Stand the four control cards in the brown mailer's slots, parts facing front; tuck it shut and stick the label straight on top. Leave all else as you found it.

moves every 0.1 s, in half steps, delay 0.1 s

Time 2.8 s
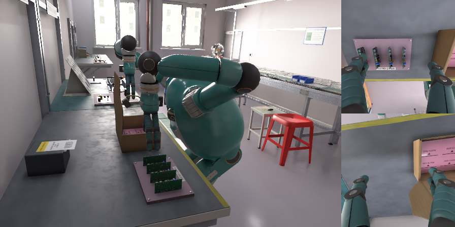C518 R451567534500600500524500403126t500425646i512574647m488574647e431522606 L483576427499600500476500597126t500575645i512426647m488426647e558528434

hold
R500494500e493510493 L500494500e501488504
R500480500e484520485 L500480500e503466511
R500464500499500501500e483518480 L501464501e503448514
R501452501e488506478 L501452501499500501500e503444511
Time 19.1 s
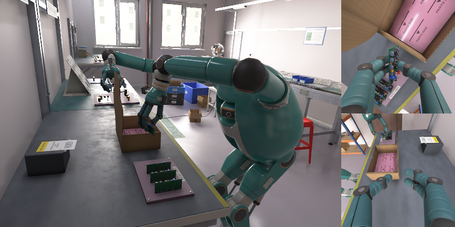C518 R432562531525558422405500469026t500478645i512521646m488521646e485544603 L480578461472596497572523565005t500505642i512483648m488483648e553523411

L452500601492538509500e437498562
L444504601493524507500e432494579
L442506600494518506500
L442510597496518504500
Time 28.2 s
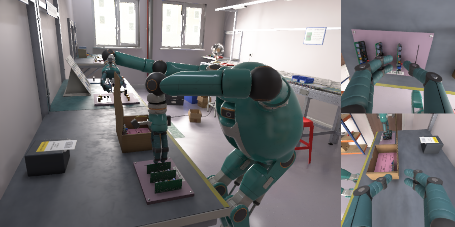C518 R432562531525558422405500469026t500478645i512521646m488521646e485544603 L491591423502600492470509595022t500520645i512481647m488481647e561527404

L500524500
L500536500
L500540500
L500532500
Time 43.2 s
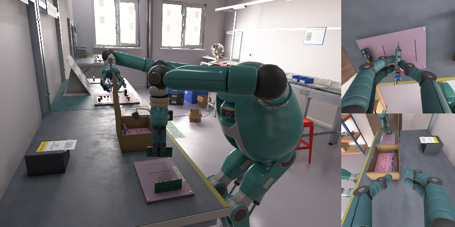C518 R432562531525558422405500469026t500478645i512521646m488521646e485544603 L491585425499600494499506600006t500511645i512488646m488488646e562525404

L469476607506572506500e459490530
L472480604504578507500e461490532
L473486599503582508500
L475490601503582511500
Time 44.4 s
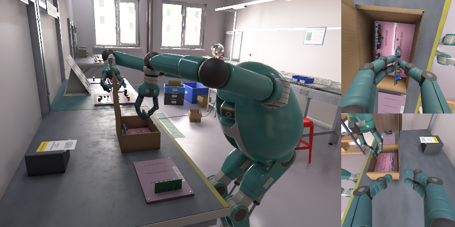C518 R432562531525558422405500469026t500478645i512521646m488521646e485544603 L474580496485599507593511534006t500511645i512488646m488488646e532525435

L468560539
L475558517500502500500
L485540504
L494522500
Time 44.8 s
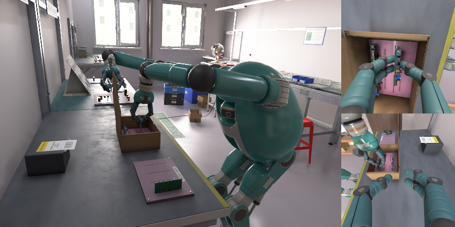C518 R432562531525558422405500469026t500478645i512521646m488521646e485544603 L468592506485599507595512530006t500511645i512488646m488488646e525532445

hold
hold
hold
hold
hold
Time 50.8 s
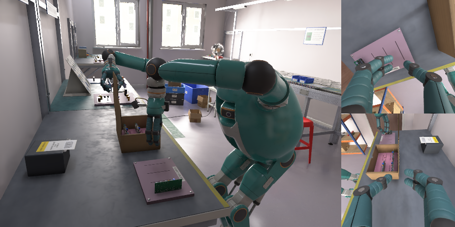C518 R432562531525558422405500469026t500478645i512521646m488521646e485544603 L490582431499600494515506599022t500520646i512481647m488481647e559524406

L531512393497450500500e545502477
L528520402497458500500
L523526419497470500500
L516534438497484500500
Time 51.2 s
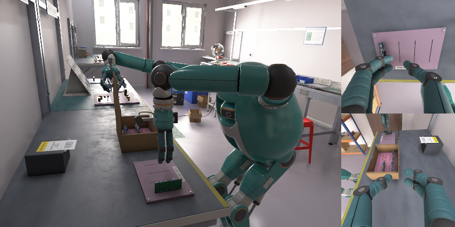C518 R432562531525558422405500469026t500478645i512521646m488521646e485544603 L496585408502600493478508597022t500520646i512481647m488481647e569525401

L508530460497494500500
L505520477
L503510491
hold
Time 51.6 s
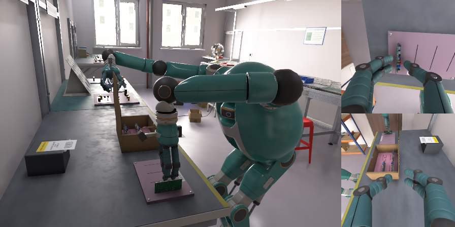C518 R432562531525558422405500469026t500478645i512521646m488521646e485544603 L499591398503600492470509595022t500520646i512481647m488481647e572528399

hold
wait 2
L500510500
L500522500
L500536500
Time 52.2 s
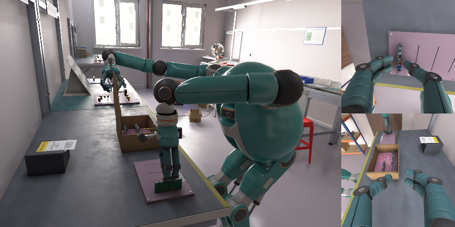C518 R432562531525558422405500469026t500478645i512521646m488521646e485544603 L499592398503600491470509595022t500520646i512481647m488481647e572528399

L500542500
L500532500
L500518500
L500508500
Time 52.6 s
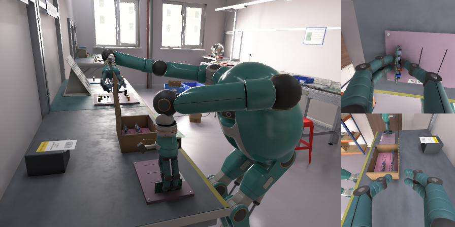C518 R432562531525558422405500469026t500478645i512521646m488521646e485544603 L499600398503600491470509595022t500520646i512481647m488481647e571531398

hold
hold
hold
Lt500494500i500505500m500506500
hold
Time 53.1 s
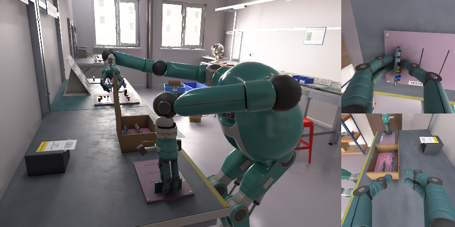C518 R432562531525558422405500469026t500478645i512521646m488521646e485544603 L499601398503600491470509595022t500520646i512481647m488481647e571531398

Lt500494500i500506500m500506500
Lt500494500i500506500m500506500
Lt500494500i500506500m500506500
Lt500497500i500506500m500506500
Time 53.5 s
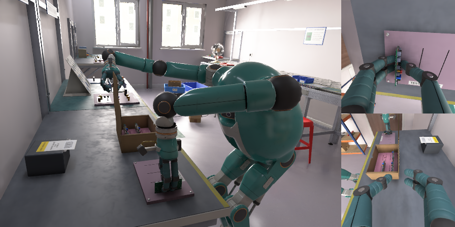C518 R432562531525558422405500469026t500478645i512521646m488521646e485544603 L499601398503600491470509595008t500513646i512488647m488488647e571531398

Lt500496498i500503498m500503498
Lt500491495i500506496m500507496
Lt500486493i500509495m500510495
Li500510496
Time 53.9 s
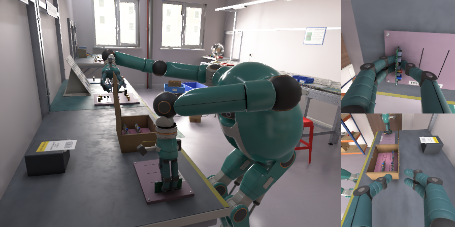C518 R432562531525558422405500469026t500478645i512521646m488521646e485544603 L499601398503600491470509595006t500512646i512489646m488489647e571531398

L500498500
L500494500
L500482500
L500466500
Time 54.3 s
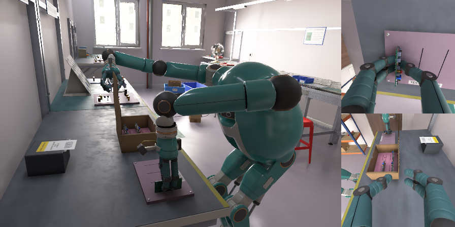C518 R432562531525558422405500469026t500478645i512521646m488521646e485544603 L499600398503600491470509595006t500512645i512489646m488489647e571531398

L496454513501506501500
L492446531500514500500e492476509
L484450557499524499500e483472514
L474462584499536499500
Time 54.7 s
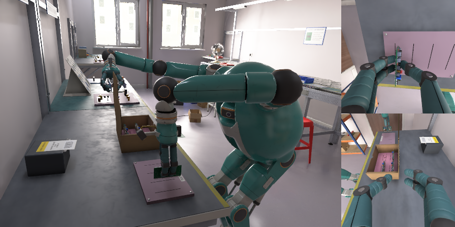C518 R432562531525558422405500469026t500478645i512521646m488521646e485544603 L498589402502600491477509597006t500512645i512489646m488489647e571528399

L471474602499544499500
L468476611499548499500
L466478612500550497500
L468480611500550497500
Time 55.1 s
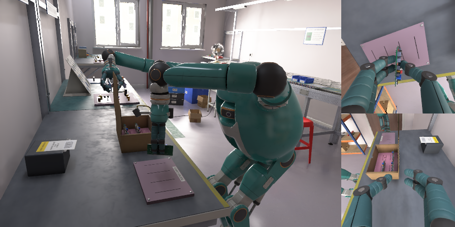C518 R432562531525558422405500469026t500478645i512521646m488521646e485544603 L491583425500599489510511599006t500512645i512489646m488489647e563524404

L469480609497556497500e443486545
L469482607497566497500e444484549
L472486604496576496500e446490550
L475488601494582494500e449490553
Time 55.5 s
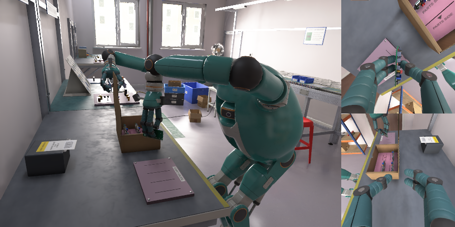C518 R432562531525558422405500469026t500478645i512521646m488521646e485544603 L484579448497599488554512583006t500512645i512489646m488489647e551522413

L479492602493578496500
L483498606494566497500
L486510601496550496500
L486522589497536497500
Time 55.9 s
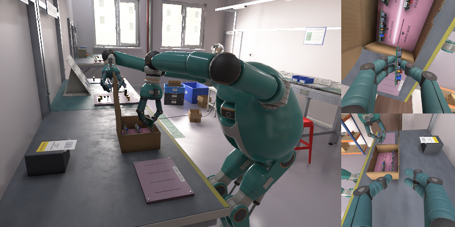C518 R432562531525558422405500469026t500478645i512521646m488521646e485544603 L480578471493599486590513542006t500512645i512489646m488489647e539520426

L484540560499522499500
L482560524499512499500
L482564499500506500500
L486552492
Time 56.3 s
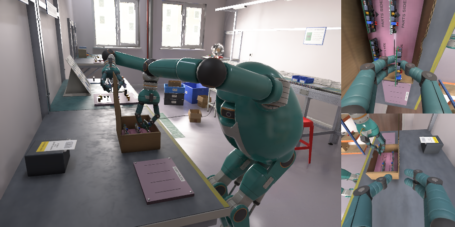C518 R432562531525558422405500469026t500478645i512521646m488521646e485544603 L477588482492599485595512528006t500512645i512489646m488489647e532525435

L491532494
L497516497
hold
L500500500
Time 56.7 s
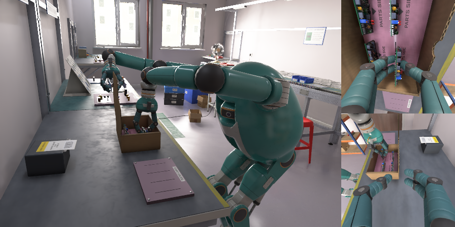C518 R432562531525558422405500469026t500478645i512521646m488521646e485544603 L475595481492599485595512528006t500512645i512489646m488489647e530529435

L500500500
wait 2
L497500500
L494502497500500497500
L491506497
L490506496500500497500
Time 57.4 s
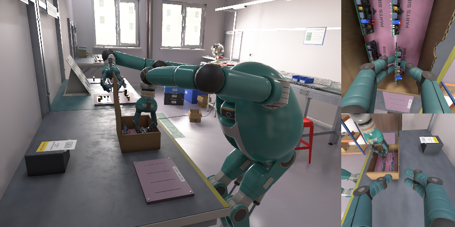C518 R432562531525558422405500469026t500478645i512521646m488521646e485544603 L474595481492599485595511528006t500512645i512489646m488489647e530530435

L490504496500500497500
L490504496501500496500
L491506497
L494508500
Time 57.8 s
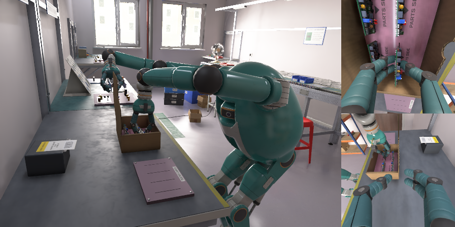C518 R432562531525558422405500469026t500478645i512521646m488521646e485544603 L472596480495599486596509528006t500512645i512489646m488489647e529531437

L497508500
L500506500
L501504501
L503502503
